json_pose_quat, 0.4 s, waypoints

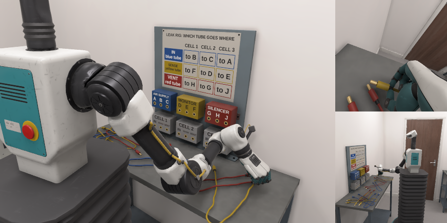R 466 -507 35, 28 -4 -96, -38 -92 -7, 0, tips 17 34 107, 19 53 109, 7 45 63, -10 43 56, -22 42 51. Base. Camera -428 -508 636, 86 38 -36, 41 -91 1
{"arm": {"position": [0.466, -0.507, 0.035], "rotation": [0.008, -0.971, 0.195, -0.141], "gripper": 0.000, "thumb": [0.017, 0.034, 0.107], "index": [0.019, 0.053, 0.109], "middle": [0.007, 0.045, 0.063], "ring": [-0.010, 0.043, 0.056], "little": [-0.022, 0.042, 0.051]}, "base": [0.000, 0.000, 0.000]}

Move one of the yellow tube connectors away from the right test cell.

{"arm": {"position": [0.447, -0.560, 0.015], "rotation": [-0.033, -0.934, 0.332, -0.130], "thumb": [0.018, 0.039, 0.105], "index": [0.020, 0.047, 0.106], "ring": [-0.011, 0.042, 0.056]}}
